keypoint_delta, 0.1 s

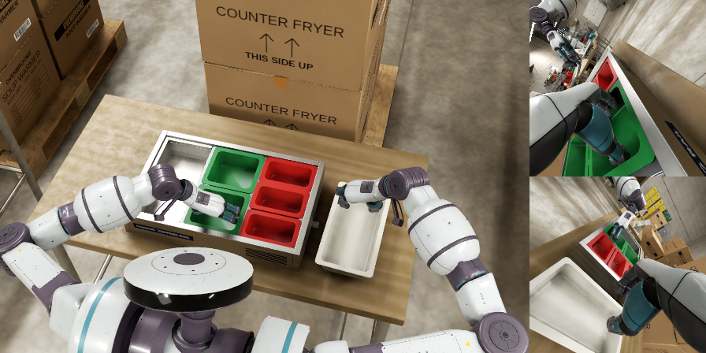R 257 1491 1066, 10 94 31, -95 -1 31, 53, tips 21 21 153, 30 95 155, 6 95 154. L -181 1603 1117, 10 93 37, -97 1 24, 92, tips 16 -7 155, 31 -123 154, 6 -115 158. Base. Camera 1678, -1 78 62, 100 2 0

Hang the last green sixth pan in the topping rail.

R500511500504500499496500501t500500500i500500500m500499499 L500501500475501506525499494t505512498i498506501m500491496 B500500500
